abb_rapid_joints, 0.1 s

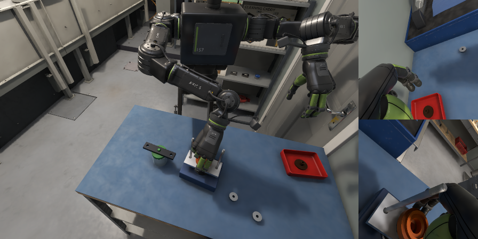R joints 92 8 -100 69 58 -87 85, 607 -57 104, -8 -15 -99, 92 -40 -1, 51, tips 15 11 125, 24 77 125, 6 77 125, -10 43 56, -22 42 51. L joints 110 55 -89 112 73 -87 66, 500 236 272, 0 1 -100, -99 -16 0, 70, tips 15 -5 125, 24 -89 125, 6 -89 125, -10 -40 66, -21 -39 60. Torso joints 459. Base. Camera 908 -154 639, -67 2 -74, 0 100 2
T_ROB_R: MoveAbsJ [91.8,7.9,-100.2,68.9,58.0,-87.0,84.8], vmax, fine, tool0;
T_ROB_R: g_MoveTo 50.9;
T_ROB_R: Set_thumb [15.3,11.1,124.9];
T_ROB_R: Set_index [24.0,77.5,125.2];
T_ROB_R: Set_middle [6.3,76.6,125.0];
T_ROB_R: Set_ring [-10.0,42.6,55.9];
T_ROB_R: Set_little [-21.9,41.6,51.0];
T_ROB_L: MoveAbsJ [110.1,54.7,-89.5,112.0,72.8,-86.7,65.9], vmax, fine, tool0;
T_ROB_L: g_MoveTo 69.8;
T_ROB_L: Set_thumb [15.3,-4.6,124.6];
T_ROB_L: Set_index [23.7,-89.5,125.2];
T_ROB_L: Set_middle [6.3,-89.3,125.0];
T_ROB_L: Set_ring [-10.3,-40.0,65.6];
T_ROB_L: Set_little [-21.1,-39.0,59.9];
Set_torso [459.2];
Set_base [0.0,0.0,0.0];

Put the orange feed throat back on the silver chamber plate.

T_ROB_R: MoveAbsJ [91.5,7.6,-100.3,68.4,57.9,-86.8,84.8], vmax, fine, tool0;
T_ROB_R: g_MoveTo 36.1;
T_ROB_R: Set_thumb [16.7,21.1,124.5];
T_ROB_R: Set_index [22.9,72.6,125.2];
T_ROB_R: Set_middle [6.3,73.0,125.0];
T_ROB_R: Set_ring [-10.1,42.8,55.7];
T_ROB_R: Set_little [-21.6,41.6,51.2];
T_ROB_L: MoveAbsJ [110.0,54.7,-89.5,111.9,72.8,-86.7,65.9], vmax, fine, tool0;
T_ROB_L: g_MoveTo 69.7;
T_ROB_L: Set_thumb [15.0,-4.9,124.5];
T_ROB_L: Set_index [23.7,-89.6,125.2];
T_ROB_L: Set_middle [6.3,-88.9,125.1];
T_ROB_L: Set_ring [-9.9,-40.3,66.0];
T_ROB_L: Set_little [-20.7,-39.0,60.0];
Set_base [0.1,0.0,0.0];
